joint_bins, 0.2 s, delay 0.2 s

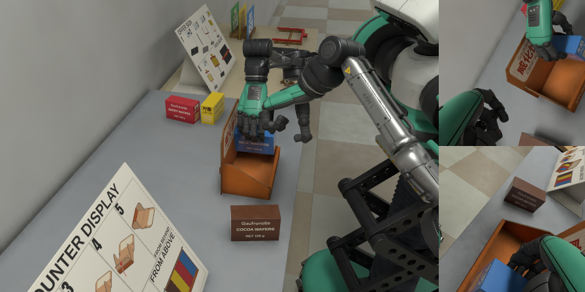R joints 60 46 -39 120 83 -94 -8, 418 -118 117, -15 -16 -98, 34 92 -20, 40, tips 15 18 124, 21 73 125, 4 74 125, -13 74 122, -28 69 109. L joints 95 56 -55 129 85 -89 22, 423 116 239, 4 16 -99, -70 71 8, 29, tips 16 -16 107, 16 -77 107, 6 -44 74, -10 -41 66, -21 -39 60. Torso joints 189. Base. Camera 626 794 683, -8 -83 -55, -99 10 -1

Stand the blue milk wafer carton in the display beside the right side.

123 131 128 129 126 132 126 68 128 128 128 128 128 128 128 128 128 128 128 128 128 128 128 128 128 128 128 128 128 128 77 128 128 128 128 128 128 128 128 128 128 128 128 128 128 128 128 128 128 128
